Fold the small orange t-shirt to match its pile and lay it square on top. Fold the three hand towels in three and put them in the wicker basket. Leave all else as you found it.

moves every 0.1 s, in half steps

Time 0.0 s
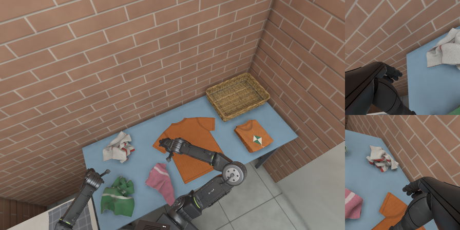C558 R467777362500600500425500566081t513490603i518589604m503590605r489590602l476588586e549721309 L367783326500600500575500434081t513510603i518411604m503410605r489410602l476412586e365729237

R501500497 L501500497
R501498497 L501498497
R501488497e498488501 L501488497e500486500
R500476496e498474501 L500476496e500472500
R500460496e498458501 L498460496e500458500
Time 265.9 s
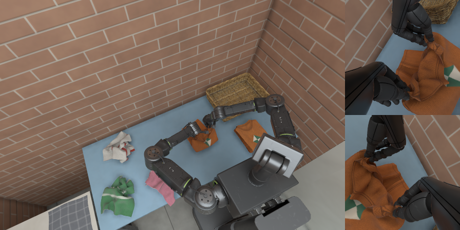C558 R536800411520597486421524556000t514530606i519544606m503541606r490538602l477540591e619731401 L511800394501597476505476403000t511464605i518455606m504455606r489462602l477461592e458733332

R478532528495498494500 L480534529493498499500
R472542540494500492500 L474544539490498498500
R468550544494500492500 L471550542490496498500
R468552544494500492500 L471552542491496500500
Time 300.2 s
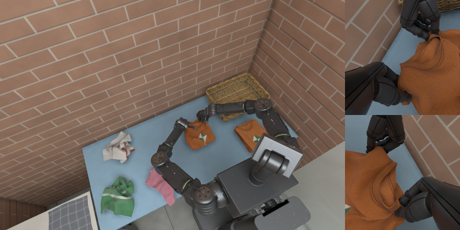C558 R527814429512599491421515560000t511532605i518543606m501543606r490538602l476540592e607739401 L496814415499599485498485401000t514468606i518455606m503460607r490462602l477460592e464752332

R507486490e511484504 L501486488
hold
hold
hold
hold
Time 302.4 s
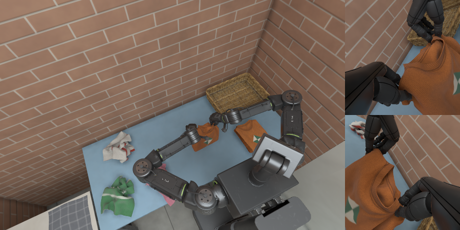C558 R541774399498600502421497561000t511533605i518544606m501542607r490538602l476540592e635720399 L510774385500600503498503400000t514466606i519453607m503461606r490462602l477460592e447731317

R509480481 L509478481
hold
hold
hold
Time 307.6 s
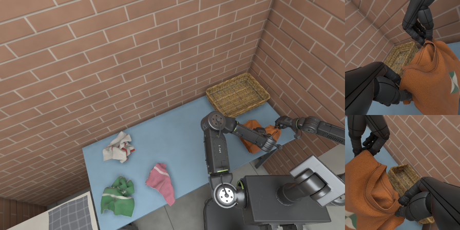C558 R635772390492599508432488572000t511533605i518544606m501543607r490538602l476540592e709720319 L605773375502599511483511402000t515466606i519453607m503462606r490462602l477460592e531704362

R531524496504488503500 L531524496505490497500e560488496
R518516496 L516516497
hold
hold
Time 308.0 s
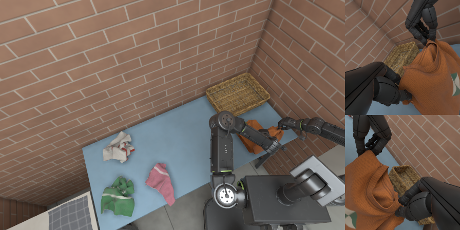C558 R640776389490599509428486568000t511533605i518544606m501543607r490538602l476540592e710722316 L609776375502599514487514402000t515466606i519453607m503462606r490462602l477460592e539703362

hold
hold
hold
hold
hold
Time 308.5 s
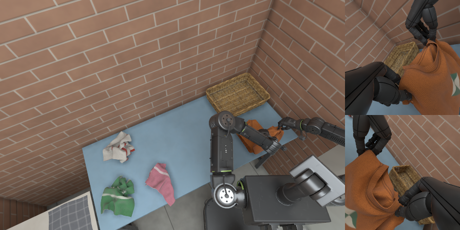C558 R640776389490599509428487568000t511533605i518544606m501543607r490538602l476540592e710722316 L609776375502599514487514402000t515466606i519453607m503462606r490462602l477460592e539703362

R495502498
hold
hold
R496500497
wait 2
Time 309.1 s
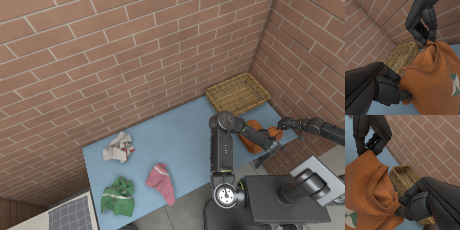C558 R639776389490599509428487568000t511533605i518544606m501543607r490538602l476540592e710722316 L609776375502599514487514402000t515466606i519453607m503462606r490462602l477460592e539703362

R494506505 L494508507e499494498
R489514514 L490514516498500501500e501492497
R483524526499498498500 L484524527e496486497
R479530536498498496500 L478532537496500502500e493494499
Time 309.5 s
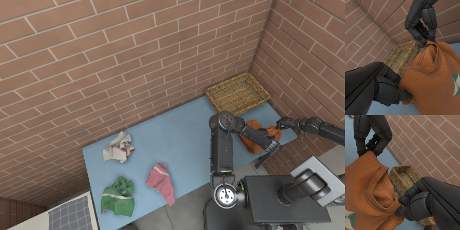C558 R638777392490599509428487568000t511533605i518544606m501543607r490538602l476540592e709722319 L608777377502599513487513402000t515466606i519453607m503462606r490462602l477460592e538702361

R476536542497498495500 L477536544494498501500
R475538545496498495500 L476540547492496502500
R475540545495496494500 L476540547492496502500e477534508
R477540544495496494500 L477542544494496501500e477538508
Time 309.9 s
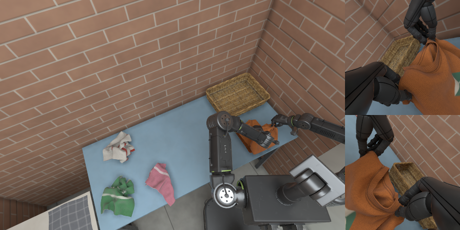C558 R635784399493600506426491567000t511533605i518544606m501542607r490538602l476540592e704723329 L604784385500600509489509401000t515466606i519453607m503462606r490462602l477460592e536704362

R478542541497496493500 L478542541493496499500
R478542541497496493500 L478544541493494499500
R478544541497496493500 L478544541491494500500e483540506
R478546541497496493500 L478546541491496500500e478552506
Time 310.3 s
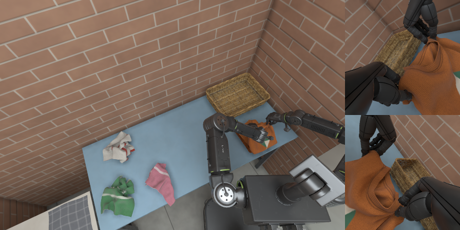C558 R631791407497600502424496565000t511533605i518544606m501542607r490538602l476540592e697726338 L601791392500600504492504400000t515466606i519453607m503462606r490462602l477460592e533711364

R477548540495496494500 L478548541491496500500e476560505
R477548540494496492500 L478550539491496500500e479560503
R478548537494496492500 L480550538491496500500
R479550536496496491500 L479550536491496500500e488558499
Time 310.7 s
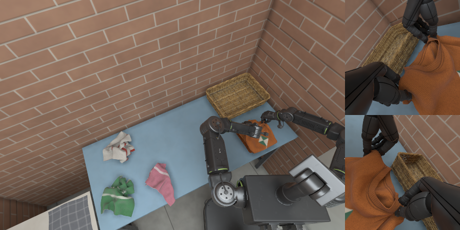C558 R628799414501600498423502563000t511533605i518544606m501542607r490538602l476540592e688730345 L598799400500600498494498400000t515466606i519453607m503462606r490462602l477460592e529721364

R480552534496496491500 L481552535489496501500
R480552534495496489500 L482552533489496501500
R483550530495496489500 L483552530489496501500
R483546526495496489500 L486546526491496500500
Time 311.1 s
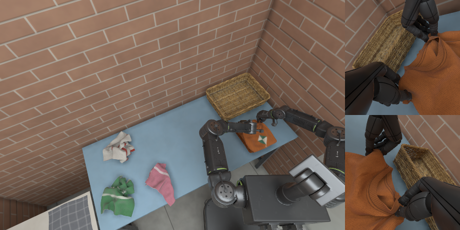C558 R625808420507600495421509561000t511533605i518544606m501542607r490538602l476540592e679736351 L595808406499600491496491401000t515466606i519453607m503462606r490462602l477460592e529729364

R487538519496498491500 L488538521493498499500
R489528514 L492528515493498499500
R494516507498500496500 L494518507
hold
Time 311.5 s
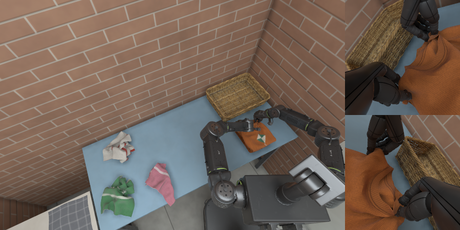C558 R623813423510599492421513560000t511533605i518544606m501542607r490538602l476540592e672739354 L593814409500599486497486401000t515466606i519453607m503462606r490462602l477460592e530733364

hold
hold
hold
R496506502 L495506503
R496510506 L494508505
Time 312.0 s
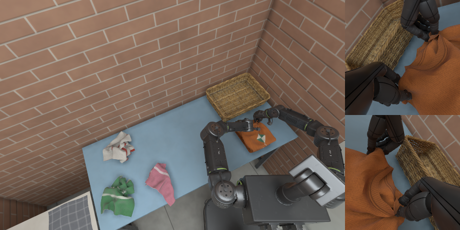C558 R623814424511599492421514560000t511533605i518544606m501542607r490538602l476540592e672739354 L593814409500599486498486401000t515466606i519453607m503462606r490462602l477460592e530734363

R496512511 L491512509
R496512511 L492512511
R494512511 L492512511
R493512510 L493512508501500502500
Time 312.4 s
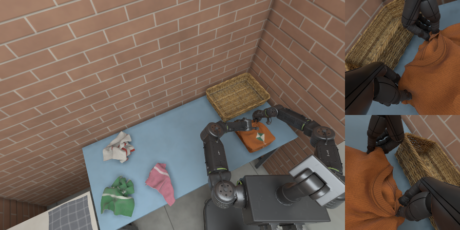C558 R623816426511599492421514560000t511533605i518544606m501542607r490538602l476540592e669742355 L592816411500599486497486401000t515466606i519453607m503462606r490462602l477460592e530735363

R496510506 L494510505
hold
hold
R498504501
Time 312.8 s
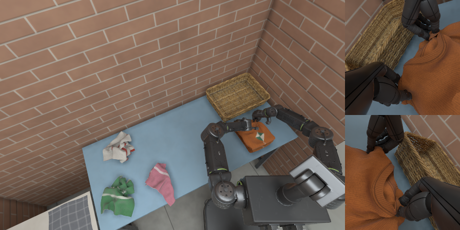C558 R623816426511599492421514560000t511533605i518544606m501542607r490538602l476540592e667743356 L592816412499599486498486401000t515466606i519453607m503462606r490462602l477460592e531736363

hold
hold
hold
R498504501t505527487i498485493m503492495r500502500l500501500 L496504502502500499500t501473487i497517493m501505496r499498501l499498501
R497504504503500501500t503511494i499498498m502501497r499510501l498508501 L495504504504500498500t499489494i498506497m500494499r499492501l498493501
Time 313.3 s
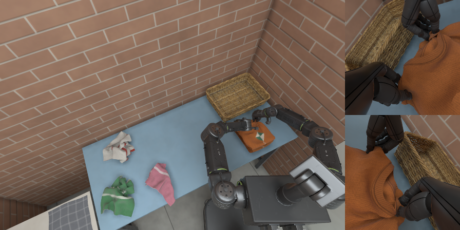C558 R623816427511599492421514560000t512533605i519544606m502543607r490539602l476541592e667743356 L591816412499599487498487401000t516467606i522454607m503462605r489461602l477459592e531736363

R494504507t502493499i499511500m501513499r499517501l499517501 L494504507t497508498i498492499m500485500r499484501l499482501
R494504507504500503500t501486499i498515499m501514499r500516500l500519500 L494504507504500500500t496514499i497487499m500482501r500484500l500481500
R494502507t501483500i499515499m501514499l501512499 L494504507504500500500t498517500i497486499m500485500
R495502504504500503500t500486500i499513499m501509499r501508499l501506499 L495502504504500500500t499515500i498488499m500490500r501492499l502494499
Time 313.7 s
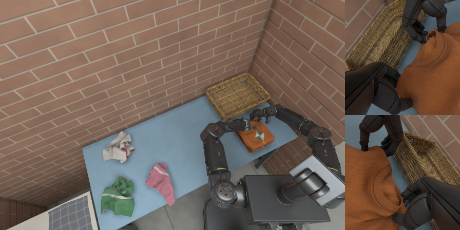C558 R622817428509599493421512560024t513520604i517557605m503558605r489556603l476559592e666743356 L591817414500599489498489401025t512480604i518441605m503443605r489444602l476440592e530736363

Rt500490500i500510500m500504500l501503499 Lt500506500i497492499l501497499
Ri500506500 L498500501502500499500t501500500i499498499m500498500
R499500498500500500500t500501500i500505500r500499500l501500500 Lt500497500i501502500
Rt501513499i500497500m500498499r500497500l500498500 Li501504501
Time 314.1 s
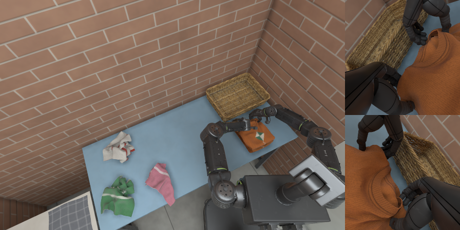C558 R622817429509599494421511560034t513515604i517565604m503560605r490559602l477561592e666744356 L591817414500599490498490401030t513482604i517438605m503440605r490440602l477438592e530736363

Rt502523495i500490499m500496498 Li501503501
Rt502529491i500485498m500493498l500498500
Rt502520493i500489498m500495499r500499500
Rt500506499i500496500r500497500l500497500
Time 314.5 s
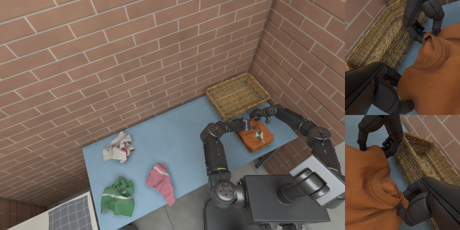C558 R622817429509599494421511560002t514539599i517553603m503555604r490557602l477558592e665744356 L591817414500599490498490401028t513481604i517440605m503440605r490440602l477438592e530736363

Rt499497503i500500501r500496500l500496500
Rt499494504i500501501m500499501r500496500l500496500
Rt499494503r500496500l500496500
Rt499495502m500499501r500497500l500497500
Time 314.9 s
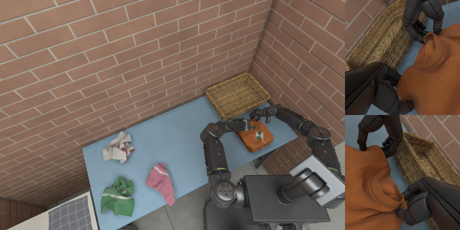C558 R622817429509599494421511560008t513534602i517554604m503554605r490552602l477554592e665744356 L591817414500599490498490401028t513481604i517440605m503440605r490440602l477438592e530736363

R498502496t500496501m500498500r500497500l500497500
hold
Rt500497501i500501501m500499500
Rt500497501
hold
Rr500499500l500499500
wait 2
R498496501504502505500e503494501 L496498500506500499500
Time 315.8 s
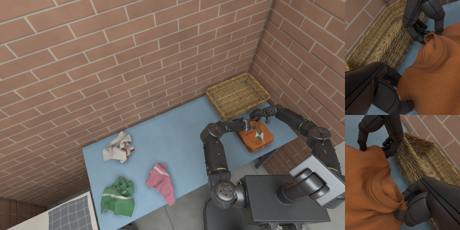C558 R622817429509599494421511560011t513530604i517554605m503553605r490549602l477550592e665744356 L591817414500599490498490401028t513481604i517440605m503440605r490440602l477438592e530736363

R500490504508506512500 L492490502513500500500
R503476507513508518500 L488476499520500500500e472496498
R507462506516508519500 L488462497524502500500
R509448500515508517500 L489450490522502499500
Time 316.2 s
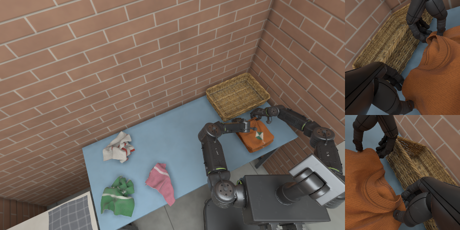C558 R622814430500600500423501563013t513529604i517555605m503553605r490549602l477550592e670743354 L589813415500600499497499400028t513481604i517440605m503440605r490440602l477438592e527735363

R513440494510508513500 L491442486517504499500
R515436489506508508500 L493438481
R516436486 L497440479504504500500
R515442480501506502500t500496500i501499500m500501500r500504500l500504500 L502442475502504499500
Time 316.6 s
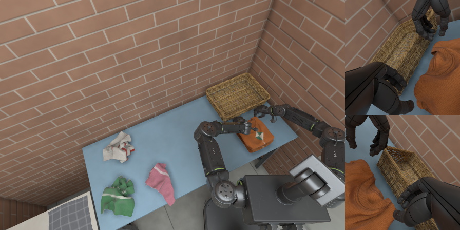C558 R624803429495600505426493567013t513529604i517555605m503553605r490549602l477550592e678737351 L588803412501600507495507400028t513481604i517440605m503440605r490440602l477438592e521730363

R517444474500508500500t500490500i501505500m500507500r500507500l500510500e537452485 L505444469500506500500e484458503
R519448469500508500500r500507500l500510500e538452482 L505448464e488458503
R518452467498506501500r500508500l500508500e535456481 L509452463498506501500e496452502
R514462469498504501500 L509462467e500458500
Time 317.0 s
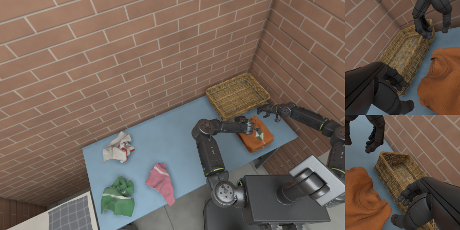C558 R627794425495600506429492570027t513519604i518559605m503559605r490556602l477560592e685729348 L589794407501600507493507401028t513481604i517440605m503440605r490440602l477438592e519724363

R512470474498504501500 L507474472500504500500
R507482481 L503484483
L500494491
hold
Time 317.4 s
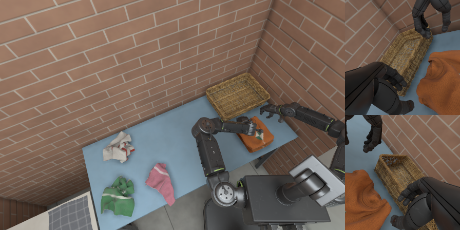C558 R629790422495600505430492571028t513519604i518559605m503560605r490560602l477562592e689726345 L591790404501600508491508401028t513481604i517440605m503440605r490440602l477438592e518720363

hold
hold
L498500496 B498503500
B494509501
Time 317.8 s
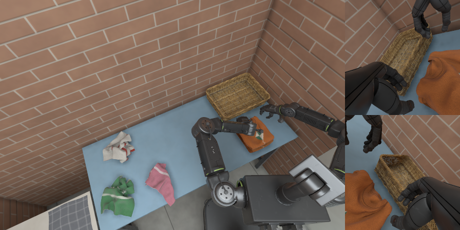C558 R629790422494600505430493571028t513519604i518559605m503560605r490560602l477562592e689726345 L590790404501600507491507401028t513481604i517440605m503440605r490440602l477438592e518720363

L496500495500500500500 B488517501
B483524502
B478531502
B474538503
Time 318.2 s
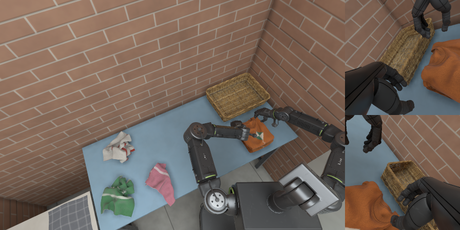C558 R616790414494600505430493571028t513519604i518559605m503560605r490560602l477562592e679726339 L578790396501600507491507401028t513481604i517440605m503440605r490440602l477438592e508720355

B470544503
B466548504
B463552504
B461555504
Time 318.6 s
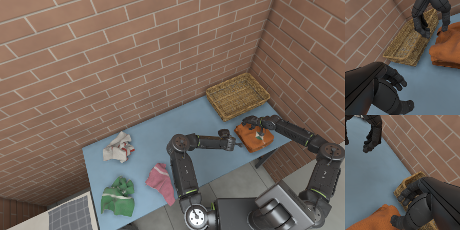C558 R594790400494600505429493570028t513519604i518559605m503560605r490560602l477562592e658726326 L555790381501600507492507401028t513481604i517440605m503440605r490440602l477438592e487720341

B460557504
B459558505
B459559505
B460558505
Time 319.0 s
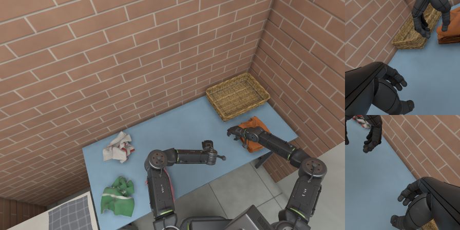C558 R567790382494600505428493569028t513519604i518559605m503560605r490560602l477562592e632726310 L529790363501600507494507400028t513481604i517440605m503440605r490440602l477438592e461720322

B462555504
B464552504
B466548504
B469543503
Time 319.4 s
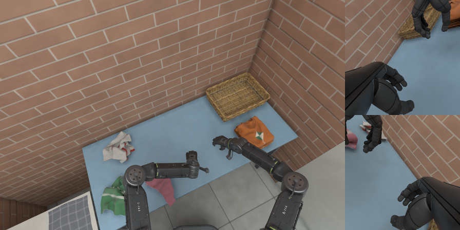C558 R543790367495600505427493568028t513519604i518559605m503560605r490560602l477562592e609726295 L506790347501600507495507400028t513481604i517440605m503440605r490440602l477438592e438720305

B474537503
B479531502
B483524502
B488517501
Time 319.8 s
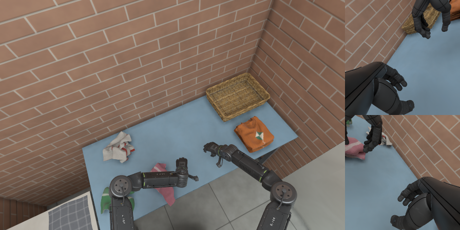C558 R530790358495600505427493568028t513519604i518559605m503560605r490560602l477562592e595726286 L493790338501600507496507400028t513481604i517440605m503440605r490440602l477438592e424720295

B494509501
hold
hold
hold
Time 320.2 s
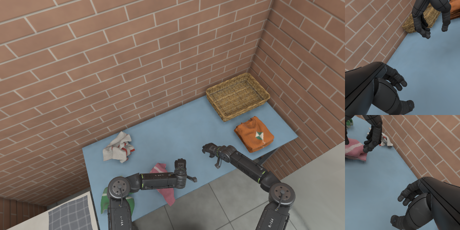C558 R530790358494600504427493567028t513519604i518559605m503560605r490560602l477562592e593726284 L492790338500600507496507400028t513481604i517440605m503440605r490440602l477438592e422720293

hold
hold
hold
hold
